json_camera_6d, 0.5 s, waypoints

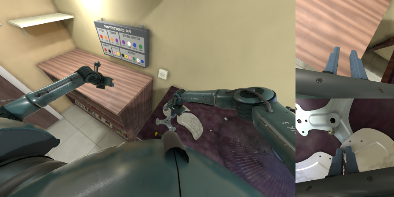R 182 120 721, 0 66 75, -62 -59 52, 8. L -248 -93 661, 13 8 99, 98 15 -14, 23. Base. Head 11 49. Camera 1396, 0 -66 -75
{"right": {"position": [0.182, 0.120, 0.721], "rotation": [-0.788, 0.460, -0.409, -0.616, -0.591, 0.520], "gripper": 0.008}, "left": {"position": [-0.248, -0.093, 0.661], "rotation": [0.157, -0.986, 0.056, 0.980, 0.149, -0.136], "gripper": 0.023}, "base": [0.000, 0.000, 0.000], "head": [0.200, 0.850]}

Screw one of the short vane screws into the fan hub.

{"right": {"position": [0.183, 0.122, 0.725], "rotation": [-0.985, 0.127, -0.116, -0.172, -0.739, 0.651], "gripper": 0.005}, "left": {"position": [-0.248, -0.093, 0.661], "rotation": [0.157, -0.986, 0.055, 0.979, 0.149, -0.136], "gripper": 0.023}, "base": [0.000, 0.000, 0.000], "head": [0.201, 0.847]}
